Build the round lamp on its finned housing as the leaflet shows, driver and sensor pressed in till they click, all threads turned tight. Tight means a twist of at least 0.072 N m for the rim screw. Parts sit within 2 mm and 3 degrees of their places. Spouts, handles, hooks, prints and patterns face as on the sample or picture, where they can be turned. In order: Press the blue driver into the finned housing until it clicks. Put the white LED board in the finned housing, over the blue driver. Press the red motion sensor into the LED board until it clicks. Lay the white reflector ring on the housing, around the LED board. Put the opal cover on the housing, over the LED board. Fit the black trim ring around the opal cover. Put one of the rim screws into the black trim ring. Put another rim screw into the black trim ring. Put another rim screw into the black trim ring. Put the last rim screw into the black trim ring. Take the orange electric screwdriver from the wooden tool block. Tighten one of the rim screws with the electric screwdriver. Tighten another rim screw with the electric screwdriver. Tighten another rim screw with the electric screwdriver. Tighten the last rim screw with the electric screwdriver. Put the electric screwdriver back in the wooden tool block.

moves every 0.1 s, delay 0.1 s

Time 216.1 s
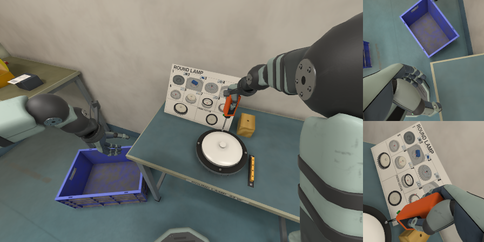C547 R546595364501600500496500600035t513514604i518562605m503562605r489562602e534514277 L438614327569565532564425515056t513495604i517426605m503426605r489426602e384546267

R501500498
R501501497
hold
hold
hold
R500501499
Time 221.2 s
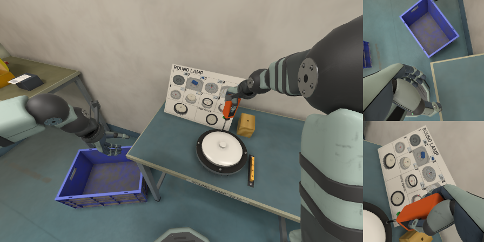C547 R546598364500600500486500599036t511513604i517561605m503562605r489564602e537515280 L438614328569565532564425515056t513495604i517426605m503426605r489426602e384546267

R501500499501492500500
R500500499500497500500
R500500499i500474491r501494499
hold
hold
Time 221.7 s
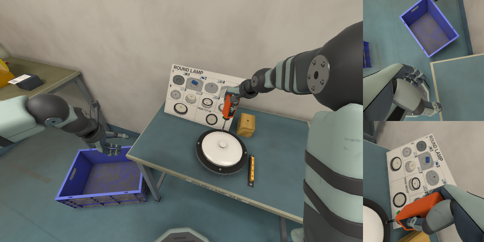C547 R546598364500600500476500597035t516514604i517562605m503562605r489561602e540515281 L438614328569565532564425515056t513495604i517426605m503426605r489426602e384546267

R501500499501496500500t505545479m501487495
R501500499501491500500
R501500499500493500500
hold
Rt501545479r500495499
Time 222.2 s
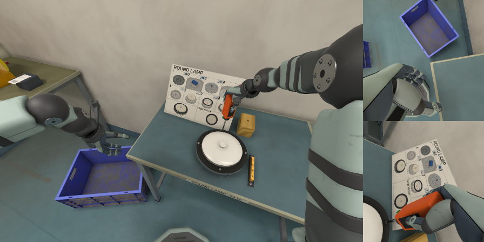C547 R546598364500600500467500594035t519514604i517562605m503561605r490560602e543515282 L438614328569565532564425515056t513495604i517426605m503426605r489426602e384546267

hold
R500499499t500545479
R501493499
R500486498t499545479
R493479495
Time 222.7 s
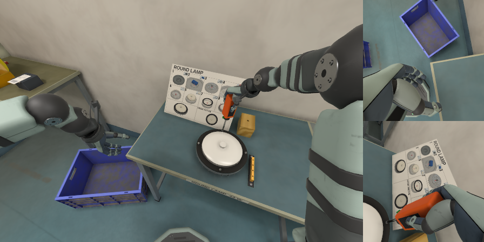C547 R546596363500600500467500594035t518514604i517562605m503561605r490560602e543515281 L438614327569565532564425515056t513495604i517426605m503426605r489426602e384546267

R483478488
R470485480500499500500t499544480
R459493473500498500500
R455498471499498500500e475493477
R455499472499498500500e486492476
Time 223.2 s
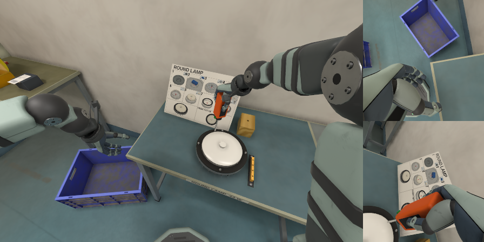C547 R531590354500600500465500594035t516514604i517562605m503561605r489560602e535510271 L438614328569565532564425515056t513495604i517426605m503426605r489426602e384546267

R460502474499498500500e496493480
R467505477500498500500t499544480e501495486
R481509486e506497497
R493511494e508500506
R499508498e506501507
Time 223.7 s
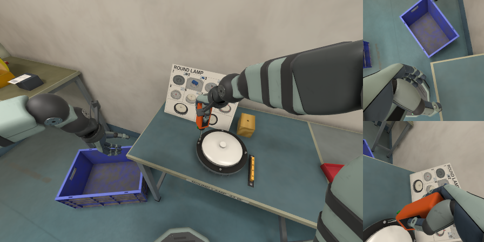C547 R514593344501600500463501593035t514514604i517562605m503562605r489561602e532507262 L438614328569565532564425515056t513495604i517426605m503426605r489426602e384546268

hold
hold
hold
hold
hold
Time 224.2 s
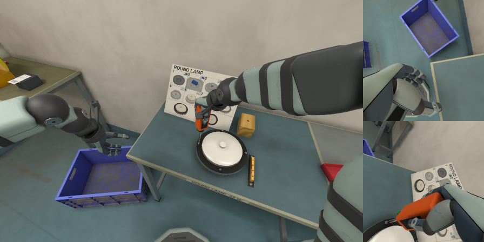C547 R514595344501600499463501593035t513514604i517562605m503562605r489562602e533507263 L438614328569565532564425515056t513495604i517426605m503426605r489426602e384546267

R500500499
R500501498
hold
hold
hold
R501501499
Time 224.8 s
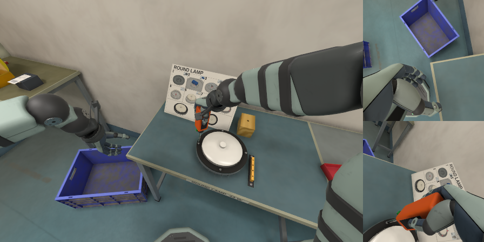C547 R513596344501600499463501593035t513514604i517562605m503562605r489562602e533507263 L438614328569565532564425515056t513495604i517426605m503426605r489426602e384546267

R501504499
R501506499
R501507498
R502508497
R502509497e505502507
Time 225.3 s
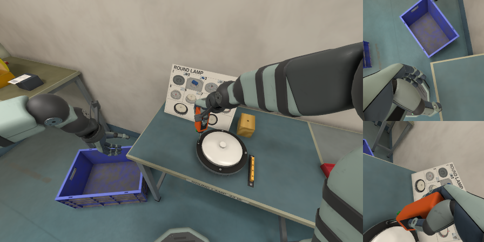C547 R513597344500600500463500593035t513514604i517562605m503562605r489562602e533507264 L438614328569565532564425515056t513495604i517426605m503426605r489426602e384546268

Re509502507
R503509498
hold
R502509497498501500500
hold
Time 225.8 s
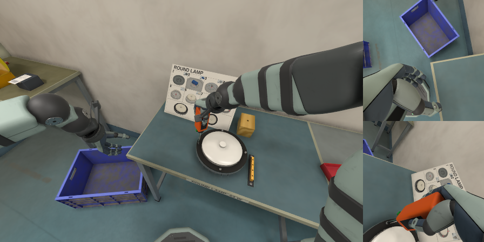C547 R513597344500600501463500593035t512514604i517562605m503562605r489562602e535507266 L438614328569565532564425515056t513495604i517426605m503426605r489426602e384546268

hold
hold
R503509497499501500500
hold
hold
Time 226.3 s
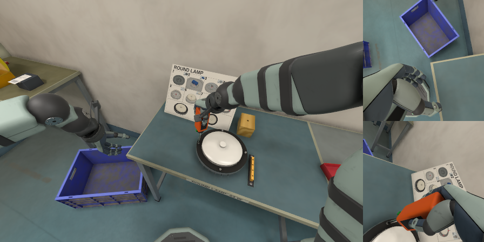C547 R513597344500600500464500593035t512514604i517562605m503562605r489563602e535507265 L438614328569565532564425515056t513495604i517426605m503426605r489426602e384546268

hold
hold
R502508498498501500500
hold
R502508497499501500500
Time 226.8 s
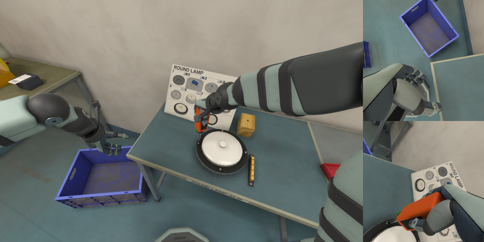C547 R513598344500600500465500594035t512514604i517562605m503562605r489563602e535507266 L438614328569565532564425515056t513495604i517426605m503426605r489426602e384546268

hold
hold
hold
hold
R502508498499501499500
